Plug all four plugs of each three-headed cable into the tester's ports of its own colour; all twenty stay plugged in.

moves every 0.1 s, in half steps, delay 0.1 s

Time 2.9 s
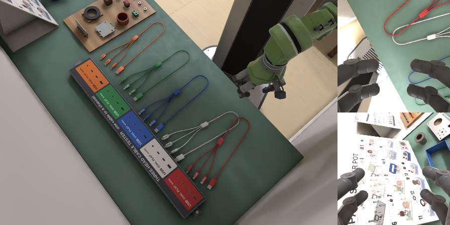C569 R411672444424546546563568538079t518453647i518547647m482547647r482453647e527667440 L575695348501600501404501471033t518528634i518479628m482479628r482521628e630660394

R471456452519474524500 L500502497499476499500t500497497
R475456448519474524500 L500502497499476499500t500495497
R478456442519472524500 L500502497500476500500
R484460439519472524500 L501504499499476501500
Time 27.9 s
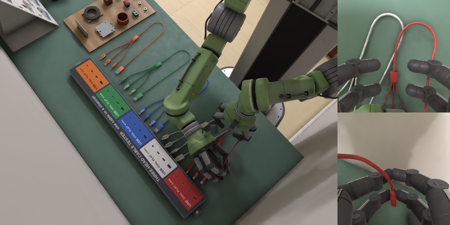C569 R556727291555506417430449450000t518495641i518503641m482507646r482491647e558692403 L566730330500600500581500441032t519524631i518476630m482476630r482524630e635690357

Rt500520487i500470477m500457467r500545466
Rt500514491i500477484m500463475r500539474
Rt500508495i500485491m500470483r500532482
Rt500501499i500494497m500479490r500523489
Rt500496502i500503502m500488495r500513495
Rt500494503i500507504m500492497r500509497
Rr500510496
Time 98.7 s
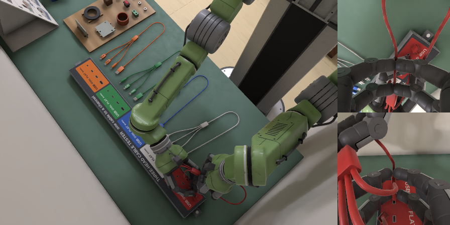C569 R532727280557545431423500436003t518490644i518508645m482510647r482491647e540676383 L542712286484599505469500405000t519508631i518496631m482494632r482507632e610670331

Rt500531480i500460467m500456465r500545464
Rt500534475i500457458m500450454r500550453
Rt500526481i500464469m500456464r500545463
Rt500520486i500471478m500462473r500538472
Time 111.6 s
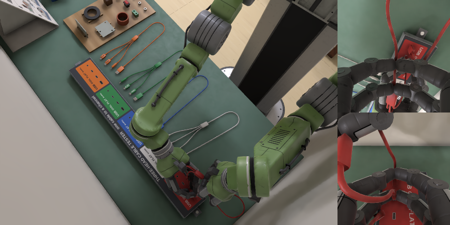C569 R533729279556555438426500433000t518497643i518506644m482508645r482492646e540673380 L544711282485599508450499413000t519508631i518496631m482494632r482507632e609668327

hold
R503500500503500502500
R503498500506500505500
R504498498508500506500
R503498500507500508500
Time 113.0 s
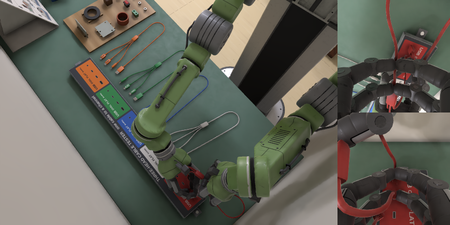C569 R533729279553561441426500433000t518496643i518506644m482508645r482492646e541672379 L544711282485598508450499413000t519508631i518496631m482494632r482507632e609668327

Rt500513492i500476486m500472484r500528483
Rt500507496i500485492m500481491r500520490
Rt500500499i500495498m500490496r500511495
Rt500496501i500502501m500497499r500504499
Rt500496501
hold
Rt500500501r500505498
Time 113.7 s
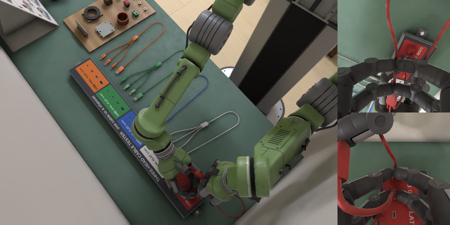C569 R533729279553561441426500433000t518491644i518507645m482510646r482491646e541672379 L544711282485598508450499413000t519508631i518496631m482494632r482507632e609668327

Rt500503500i500497499m500493498r500507497
R502498501t500517492i500478487m500474486r500527485
R502492501t500528482i500462472m500459470r500541469
R500492503t500531478i500459465m500454463r500546462
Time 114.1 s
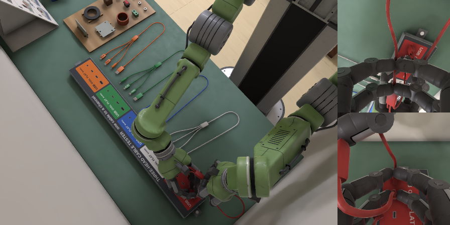C569 R533729279553561442426500433000t518494644i518505644m482509646r482492646e541672379 L544711282485598508450499413000t519508631i518496631m482494632r482507632e609668327

R499492504i500460466m500455463
R499496504i500460467
R500500503m500456464
hold
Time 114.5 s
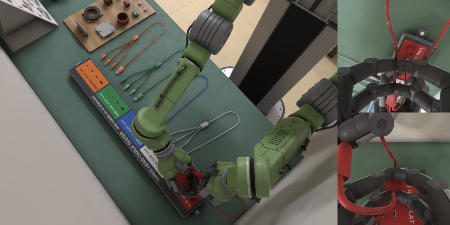C569 R533728280553561441426500433000t518496644i518505643m482508645r482492646e541672379 L544711282485598508450499413000t519508631i518496631m482494632r482507632e609668327

R502502501t500530479i500459467
R502502501
hold
Ri500458466
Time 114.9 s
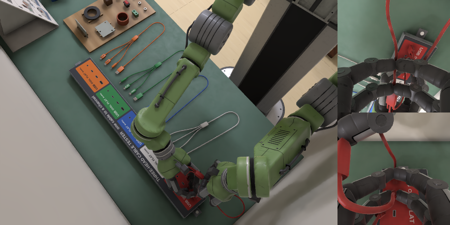C569 R533729280553561441426500433000t518496644i518505644m482508645r482492646e541672379 L544711282485598508450499413000t519508631i518496631m482494632r482507632e609668327

hold
hold
R502500501
R503502500
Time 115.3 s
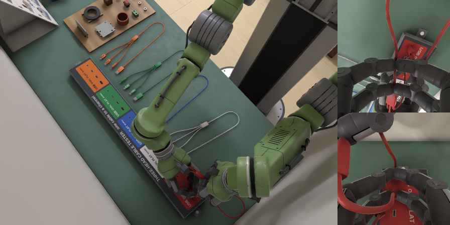C569 R533729280553561441426500433000t518496644i518505644m482508645r482492646e541672379 L544711282485598508450499413000t519508631i518496631m482494632r482507632e609668327

hold
R502502501
R502504501
hold
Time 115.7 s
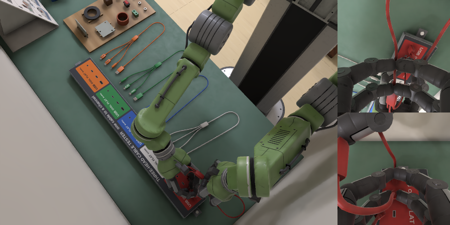C569 R533729280553561441426500433000t518496644i518505644m482508645r482492646e541672379 L544711282485598508450499413000t519508631i518496631m482494632r482507632e609668327

hold
hold
hold
R504504501
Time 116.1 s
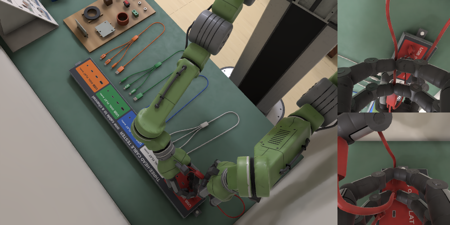C569 R533729279553561441426500433000t518496644i518505644m482508645r482492646e541672379 L544711282485598508450499413000t519508631i518496631m482494632r482507632e609668327

hold
R506504499
hold
R506504499
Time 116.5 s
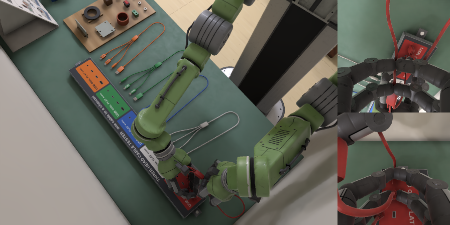C569 R533729279553561441426500433000t518496644i518505644m482508645r482492645e541672379 L544711282485599508450499413000t519508631i518496631m482494632r482507632e609668327

R507504498
hold
R507506498
hold
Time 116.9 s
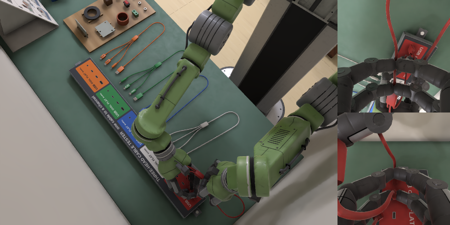C569 R533730279553561441426500433000t518496644i518505644m482508645r482492645e541672378 L544711282485599508450499413000t519508631i518496631m482494632r482507632e609668327

hold
hold
hold
hold
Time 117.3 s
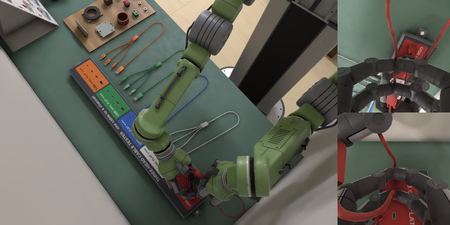C569 R533730279553561441426500433000t518496644i518505644m482508645r482492645e541672378 L544711282485599508450499413000t519508631i518496631m482494632r482507632e609668327

hold
hold
R506506499495500496500
R506506499490500493500
R504506501488500489500
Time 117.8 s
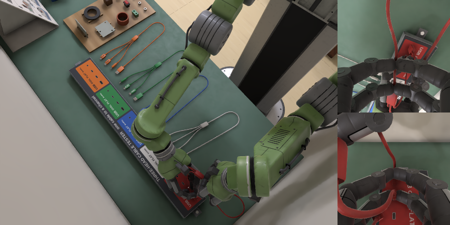C569 R533730279554558440426500433000t518496644i518505644m482508645r482492645e540672379 L544711282485599508450499413000t519508631i518496631m482494632r482507632e609668327

R504506501487500488500
R506506499485500489500
R506506499487500491500
hold
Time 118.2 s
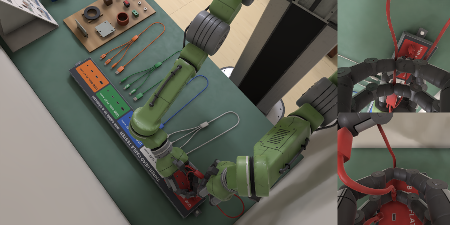C569 R533729279558549435426499433000t518496644i518505644m482508645r482492645e539674380 L544711282485599508450499413000t519508631i518496631m482494632r482507632e609668327

Rr500545463
R508506496
hold
hold
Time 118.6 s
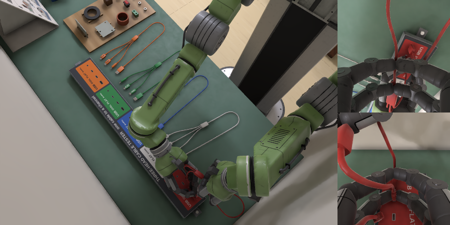C569 R533729279558548434426499433000t518496644i518505644m482508645r482492645e539674380 L544711282485599508450499413000t519508631i518496631m482494632r482507632e609668327

hold
hold
hold
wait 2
R508506496503500502500
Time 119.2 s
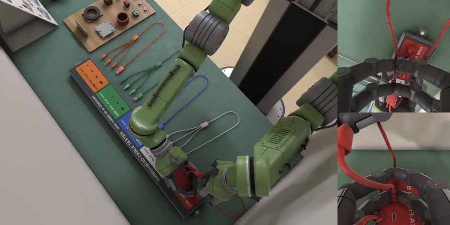C569 R533729279558548434426499433000t518496644i518505644m482508645r482492645e539674380 L544711282485599508450499413000t519508631i518496631m482494632r482507632e609668327

R508504496508500506500
R508504496510500507500
R507504498507500508500
R507504498507500508500
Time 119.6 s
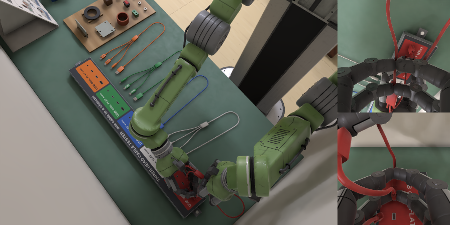C569 R533730279556554437425500433000t518496644i518505644m482508645r482492645e540673380 L544711282485599508450499413000t519508631i518496631m482494632r482507632e609668327

R507504498508500506500
hold
Rt500529479i500459466
Rt500524483i500465473m500461472r500540471
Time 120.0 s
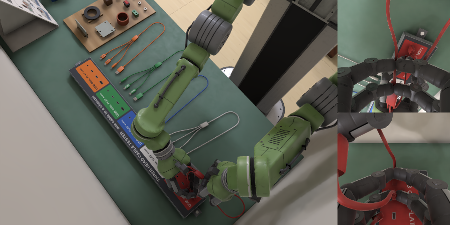C569 R533730279554559440425500433000t518496644i518505644m482508645r482492645e541672379 L544711282485598508450499413000t519508631i518496631m482494632r482507632e609668327

Rt500518488i500472481m500468480r500533479
Rt500512492i500481488m500476487r500525486
Rt500505497i500490495m500485494r500516493
Rt500498500i500501500m500494498r500507498
